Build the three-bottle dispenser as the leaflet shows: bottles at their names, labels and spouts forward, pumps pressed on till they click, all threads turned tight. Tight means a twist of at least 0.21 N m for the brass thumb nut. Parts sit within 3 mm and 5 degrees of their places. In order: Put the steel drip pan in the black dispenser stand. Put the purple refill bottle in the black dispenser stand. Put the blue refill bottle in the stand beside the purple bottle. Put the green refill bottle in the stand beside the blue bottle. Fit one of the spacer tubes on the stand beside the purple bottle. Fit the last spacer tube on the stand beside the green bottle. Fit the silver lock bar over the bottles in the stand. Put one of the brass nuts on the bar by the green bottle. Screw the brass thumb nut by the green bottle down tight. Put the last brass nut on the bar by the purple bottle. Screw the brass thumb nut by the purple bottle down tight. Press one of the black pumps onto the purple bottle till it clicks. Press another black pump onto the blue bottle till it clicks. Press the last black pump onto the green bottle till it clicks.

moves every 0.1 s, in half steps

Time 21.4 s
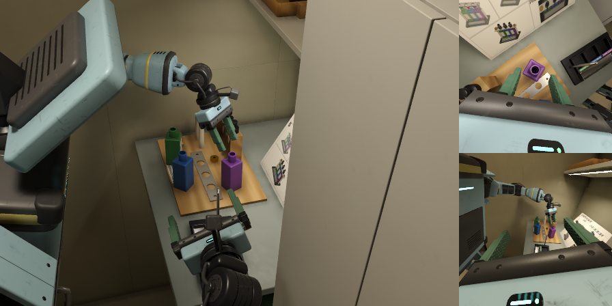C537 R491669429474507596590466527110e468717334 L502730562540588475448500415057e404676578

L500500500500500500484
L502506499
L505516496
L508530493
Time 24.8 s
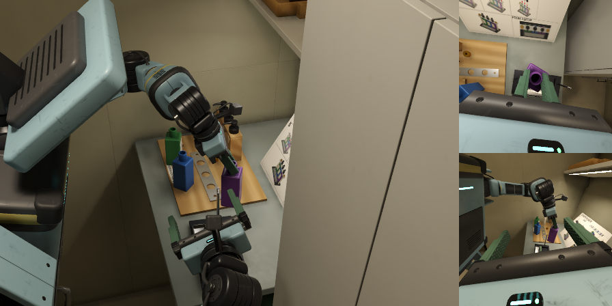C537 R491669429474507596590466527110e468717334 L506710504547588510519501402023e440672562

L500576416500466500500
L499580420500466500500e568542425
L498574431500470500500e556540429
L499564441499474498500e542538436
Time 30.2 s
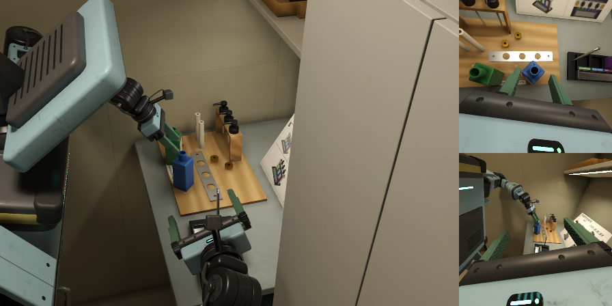C537 R491669429474507596590466527110e467717334 L464730560558581505508501400056e361661574

hold
hold
hold
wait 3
L504510499500500500484
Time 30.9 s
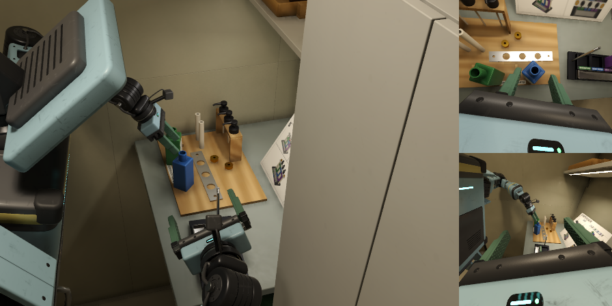C537 R491669429474507596590466527110e468717334 L464730560558582505508501400056e361661574

L508522499
L515534501
L520540502
L518536503
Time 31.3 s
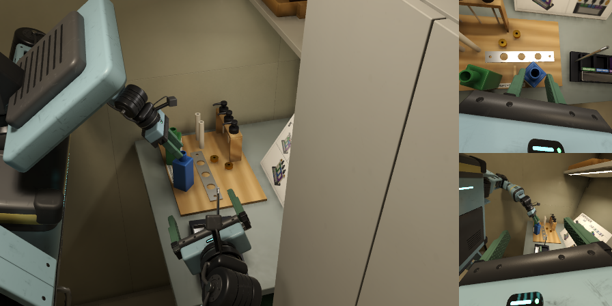C537 R491669429474507596590466527110e468717334 L467737560558582505507501400040e366663576

L513526502
L509516501
L504510501
L502504499
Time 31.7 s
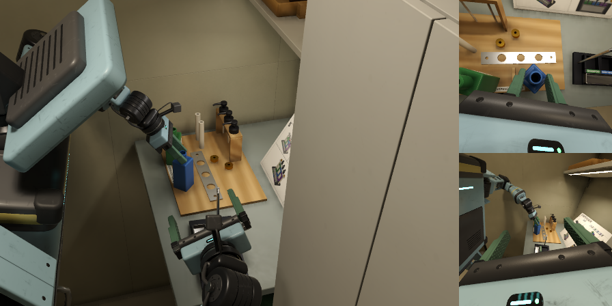C537 R491669429474507596590466527110e468717334 L469741560558581505508501400040e370665577

hold
L500500500500500500460
hold
hold
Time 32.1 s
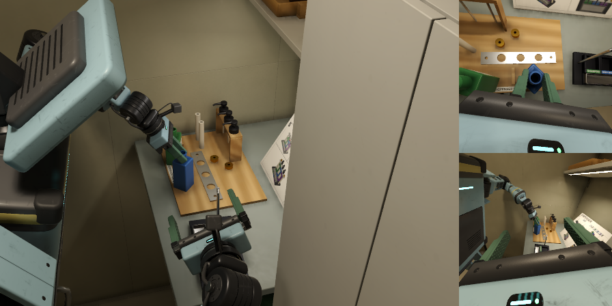C537 R491669429474507596590466527110e468717334 L469741560558582505507501400028e370665577

hold
hold
hold
L499492498500498500500
L500484494
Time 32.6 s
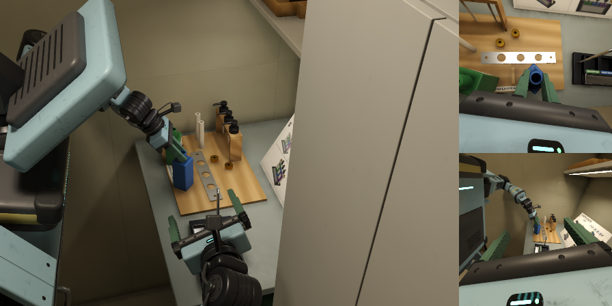C537 R491669429474507596590466527110e467717334 L469740560558582506508501400024e370665577

L501474478499494503500
L503468459498490507500
L503466434499484511500
L505468414497478511500
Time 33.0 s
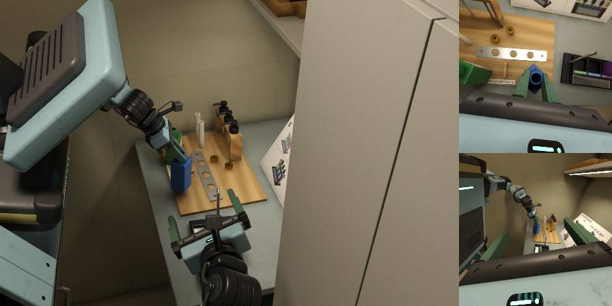C537 R491669429474507596590466527110e468717334 L470733548552585510518501402024e374666578

L512472401497474511500
L518478395497472511500
L527486396498470507500e655536491
L536492399499470504500e668534472
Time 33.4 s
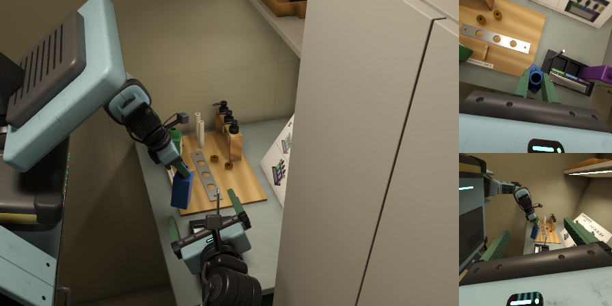C537 R491669429474507596590466527110e468717334 L473729528544588517536500407024e401674578

L551498405500472500500e667536451
L563506410503472497500e659536433
L574510419504470492500e644534419
L580512423505472490500e624528410
